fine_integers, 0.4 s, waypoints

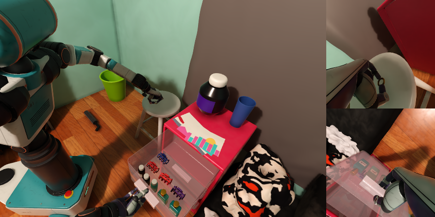R 512 -184 245, 71 71 1, 1 0 -100, 9, tips 15 33 122, 21 60 122, 4 54 123, -13 57 120, -28 61 108. L 525 433 187, 1 1 -100, -93 -37 -1, 1, tips 18 -32 104, 19 -63 105, 7 -33 74, -8 -29 68, -17 -31 60. Camera 548 -413 904, 3 74 -67, 100 1 5
51198,-18370,24514,-14767,6060,-6232,920,1515,3266,12198,2094,6000,12227,392,5373,12314,-1289,5727,11953,-2784,6134,10780,52478,43266,18679,-25882,17607,-50,120,1793,-3173,10429,1860,-6331,10462,658,-3255,7385,-819,-2882,6753,-1673,-3057,5957

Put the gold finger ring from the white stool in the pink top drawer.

51103,-18349,24564,-14808,6127,-6155,0,1512,5273,11397,2048,5139,12000,475,4623,11944,-1202,5475,11889,-2735,5701,10704,52595,42316,20211,-25489,17863,-374,0,1800,-3479,10300,1926,-5928,10260,658,-3263,7412,-872,-2906,6601,-1588,-3055,6084
